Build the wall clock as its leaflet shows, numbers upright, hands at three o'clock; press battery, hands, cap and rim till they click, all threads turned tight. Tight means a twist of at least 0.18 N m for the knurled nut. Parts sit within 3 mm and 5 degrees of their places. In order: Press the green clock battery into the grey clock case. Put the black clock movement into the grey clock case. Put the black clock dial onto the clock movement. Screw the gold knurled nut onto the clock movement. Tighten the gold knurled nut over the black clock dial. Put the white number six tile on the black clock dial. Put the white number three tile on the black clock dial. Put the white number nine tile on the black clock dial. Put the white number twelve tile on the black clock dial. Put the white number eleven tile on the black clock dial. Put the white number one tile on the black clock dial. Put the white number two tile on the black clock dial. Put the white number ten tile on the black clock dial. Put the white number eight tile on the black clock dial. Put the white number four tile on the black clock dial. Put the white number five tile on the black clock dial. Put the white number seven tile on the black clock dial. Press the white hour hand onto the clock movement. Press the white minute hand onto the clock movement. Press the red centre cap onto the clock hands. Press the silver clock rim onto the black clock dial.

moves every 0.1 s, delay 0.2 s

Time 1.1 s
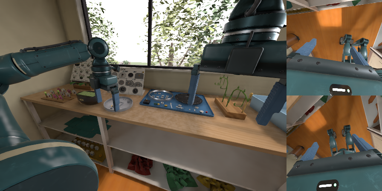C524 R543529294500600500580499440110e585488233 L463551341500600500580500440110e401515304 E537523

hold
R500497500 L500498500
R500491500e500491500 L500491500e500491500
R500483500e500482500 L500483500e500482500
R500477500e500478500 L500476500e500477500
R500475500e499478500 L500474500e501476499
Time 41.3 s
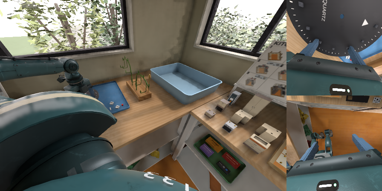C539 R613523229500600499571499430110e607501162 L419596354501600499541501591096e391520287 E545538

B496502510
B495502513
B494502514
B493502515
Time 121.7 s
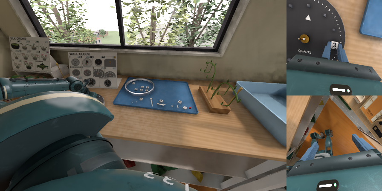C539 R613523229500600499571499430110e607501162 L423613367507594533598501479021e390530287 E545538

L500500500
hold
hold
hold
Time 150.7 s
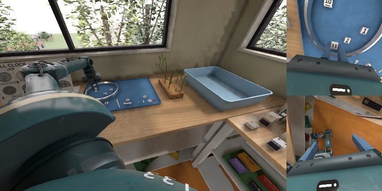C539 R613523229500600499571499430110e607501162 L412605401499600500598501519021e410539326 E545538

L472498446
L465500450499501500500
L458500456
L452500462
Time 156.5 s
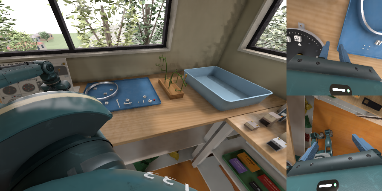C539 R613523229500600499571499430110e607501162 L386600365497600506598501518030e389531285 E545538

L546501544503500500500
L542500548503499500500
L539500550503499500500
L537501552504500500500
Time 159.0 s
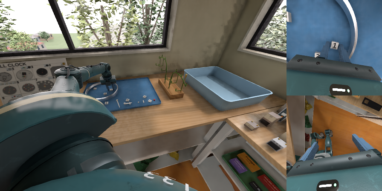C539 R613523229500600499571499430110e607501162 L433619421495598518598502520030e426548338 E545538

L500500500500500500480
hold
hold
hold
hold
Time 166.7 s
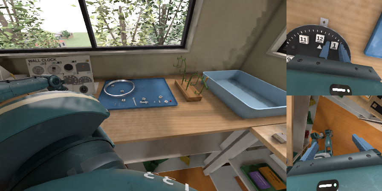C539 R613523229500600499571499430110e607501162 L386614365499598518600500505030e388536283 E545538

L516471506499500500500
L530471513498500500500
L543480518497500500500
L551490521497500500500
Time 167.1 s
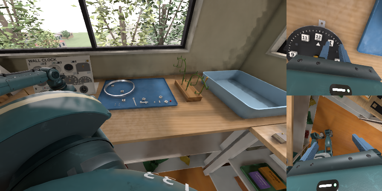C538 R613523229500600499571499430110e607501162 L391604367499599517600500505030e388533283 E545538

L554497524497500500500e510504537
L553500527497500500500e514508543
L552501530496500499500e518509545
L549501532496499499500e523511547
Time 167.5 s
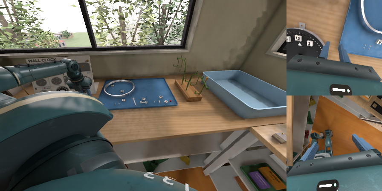C539 R613523229500600499571499430110e607501162 L413600376498599513600501505030e392532295 E545538

L547501535497499500500
L545501539497500500500
L542502541496500500500
L540502543497499499500
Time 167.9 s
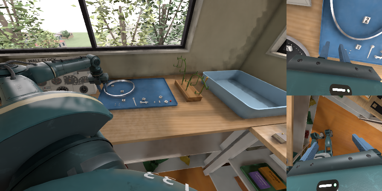C539 R613523229500600499571499430110e607501162 L434600391498600507600501506030e402536316 E545538

L538507543497499499500
L534513540498500500500
L526521529498500501500
L516527519
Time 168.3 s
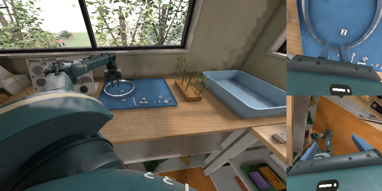C539 R613523229500600499571499430110e607501162 L451602409499600501600501507030e422542336 E545538

L506525509500500500500
L500518503
L499509501
hold
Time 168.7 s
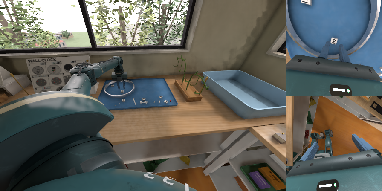C539 R613523229500600499571499430110e607501161 L457612416499600499600501507030e438548344 E545538

hold
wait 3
L500504500500499500500
L499509500
L499512500
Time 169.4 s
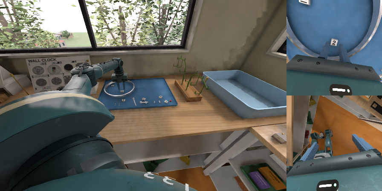C539 R613523229500600499571499430110e607501162 L457613416499600500600501507030e439549344 E545538

L500512500
L501510500
L501506500
L500503500
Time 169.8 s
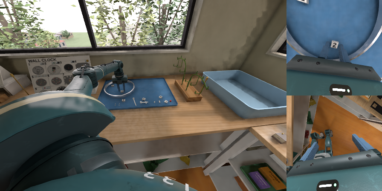C539 R613523229500600499571499430110e607501162 L457618416499600500600501508030e440550344 E545538

hold
hold
L500500500500500500480
hold
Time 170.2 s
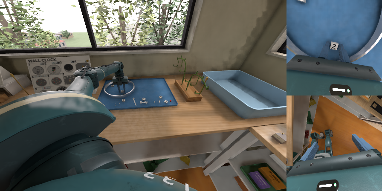C539 R613523229500600499571499430110e607501162 L457620416499600500600501508030e440551344 E545538

hold
hold
hold
hold
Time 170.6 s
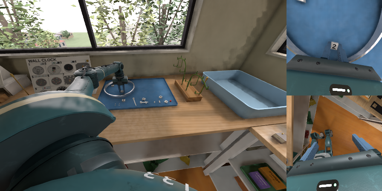C539 R613523229500600499571499430110e607501162 L457620416499600500600501508021e440551344 E545538

L500488500
L499475499
L493463492
L487459484
L476465472
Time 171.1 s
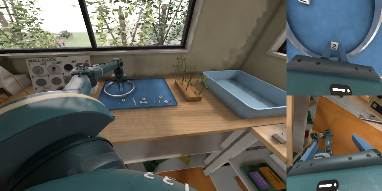C539 R613523229500600499571499430110e607501162 L457613416499600500600501508021e439549344 E545538

L467476461500501500500
L462488455
L461496454
L460500455e460487459
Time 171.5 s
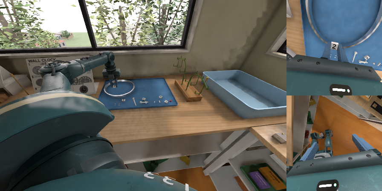C539 R613523229500600499571499430110e607501162 L445600402499600501600501507021e420542334 E545538

L459500457499501500500e465491457
L457500458
L454500459
L454501461499501499500
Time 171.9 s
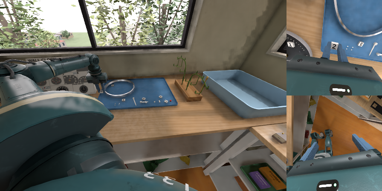C539 R613523229500600499571499430110e607501162 L428599383499600501600501506021e402536316 E545538

L453501463e483493457
L454504465e487496461
L456510467e490498463
L467518475
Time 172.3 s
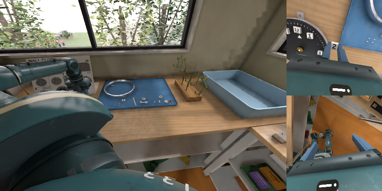C539 R613523229500600499571499430110e607501162 L408600367500600500600500505021e392531296 E545538

L478524484
L489522493
L496517498
L500509500
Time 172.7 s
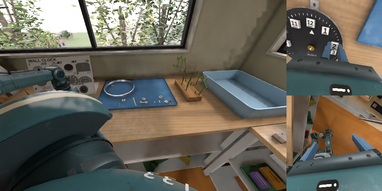C539 R613523229500600499571499430110e607501162 L395608357500600499600500505021e389532285 E545538

hold
hold
hold
hold
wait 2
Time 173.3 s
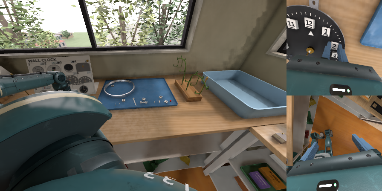C539 R613523229500600499571499430110e607501162 L395611357500600499600500505021e389533285 E545538

L500500500500501500500
L501501501
L501503501
L500505500
L500505500
L500505500
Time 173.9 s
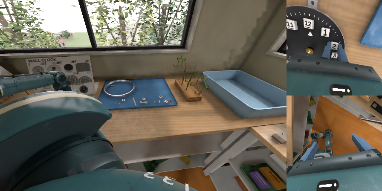C539 R613523229500600499571499430110e607501162 L395612357500600499600500504021e389533286 E545538

L500506500
L500506500
L500504500
L500500500
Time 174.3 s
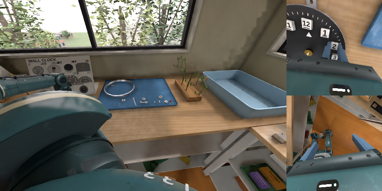C539 R613523229500600499571499430110e607501162 L395615357500600499600500504021e389533286 E545538

hold
hold
hold
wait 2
L500500500499500500510
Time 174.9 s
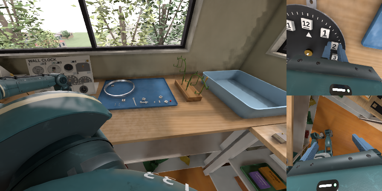C539 R613523229500600499571499430110e607501162 L395615357500600499600500504021e389533286 E545538

L500500500499500500509
hold
hold
hold
hold
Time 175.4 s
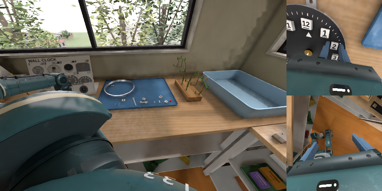C539 R613523229500600499571499430110e607501162 L395615357500600499600500504030e389533287 E545538

L500490500
L500480500
L500474500
L500472500
L500477500
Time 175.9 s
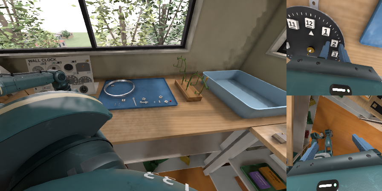C539 R613523229500600499571499430110e607501162 L395609357500600499600500504030e389532286 E545538

L501485500
L501493500
hold
hold
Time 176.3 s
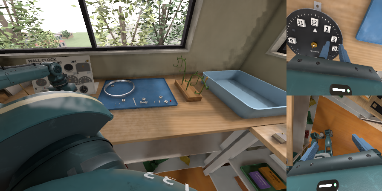C539 R613523229500600499571499430110e607501162 L395600357500600499600500504030e389529284 E545538

B500500499
B499502491
B497504477
B496507460
B495510446
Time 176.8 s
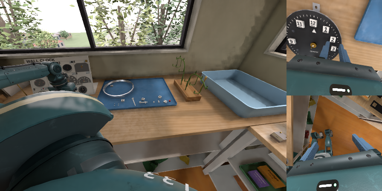C539 R613523229500600499571499430110e608501162 L395600357500600499600500504030e389529283 E545538

B494512438
B493513432
B493513433
B493512438
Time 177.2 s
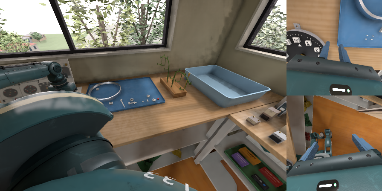C539 R613523229500600499571499430110e609501164 L395600357500600498600500504030e388529281 E545538

B495510447
B496507460
L500499500 B498504476
B499501491
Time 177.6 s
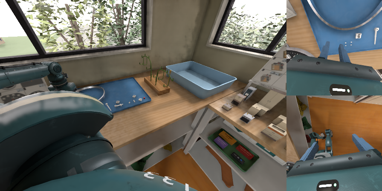C539 R613523229500600500571499430110e608501163 L395600357500600498600500504030e389529282 E545538

hold
hold
hold
hold
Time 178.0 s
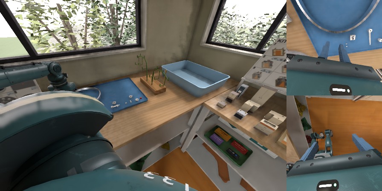C539 R613523229500600499571499430110e607501161 L395600357500600498600500504030e389529284 E545538

L495500511503496502500
L489500524506491503500
L483500538509489503500
L477500547510488504500
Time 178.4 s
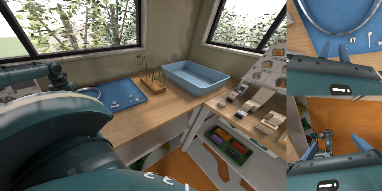C539 R613523229500600499571499430110e607501162 L393600360498600501600502509030e389529285 E545538

L470500551511487504500
L464501550511487504500
L459503547511487503500
L460508541511488502500
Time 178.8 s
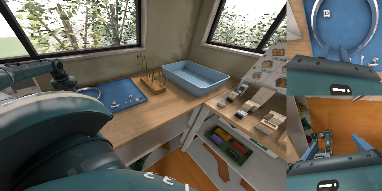C539 R613523229500600499571499430110e607501162 L382600380492599515596504527030e392532296 E545538

L469519529510490502500
L481527517508492502500
L491525508
L497518502
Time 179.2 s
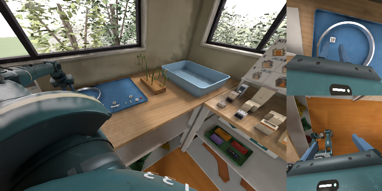C539 R613523229500600499571499430110e607501161 L368606395485595527590502543030e397537309 E545538

L500509500
hold
hold
hold
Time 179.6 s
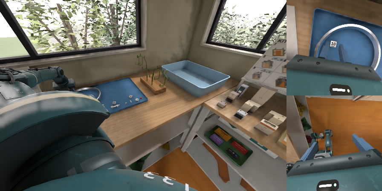C539 R613523229500600499571499430110e607501162 L367612396484594529589502545030e399539312 E545538

hold
L499506499501499500500
L499512499501498500500
L499515499
L500514500
L500511500
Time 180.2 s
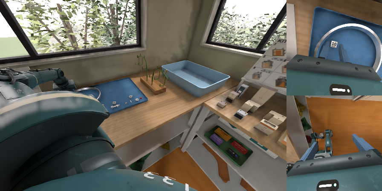C539 R613523229500600499571499430110e607501162 L366614396483594529589501546030e399540312 E545538

L501507500
hold
L500501500
L500500500500500500480
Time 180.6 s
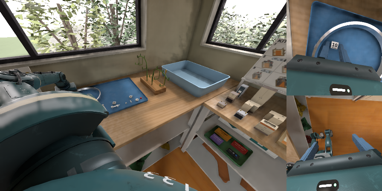C539 R613523229500600499571499430110e607501162 L366619396483594530589501546030e400541313 E545538

L500500500
hold
hold
hold
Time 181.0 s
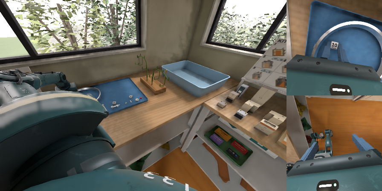C539 R613523229500600499571499430110e607501162 L366619396483594530589501546022e400541313 E545538

hold
L500489500
L500476500499501500500
L504462496496503500500
L510456491494506499500
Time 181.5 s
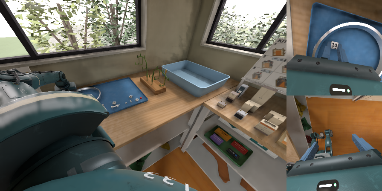C539 R613523229500600499571499430110e607501161 L366616396483594529589501546021e399540313 E545538

L522465479491509498500e490489479
L534478466489512497500e487490473
L541490460488513497500e488491472
L542498459487513496500
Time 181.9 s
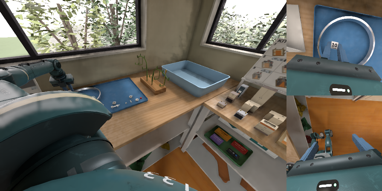C539 R613523229500600499571499430110e607501162 L373601389488597521593504537021e396536306 E545538

L538501464488513495500
L532502469489512495500
L522504478492509496500
L514505486494506497500
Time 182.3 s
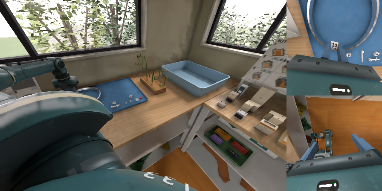C539 R613523229500600499571499430110e607501162 L389599373495600506598503518021e392532296 E545538

L507503493497503498500
hold
hold
hold
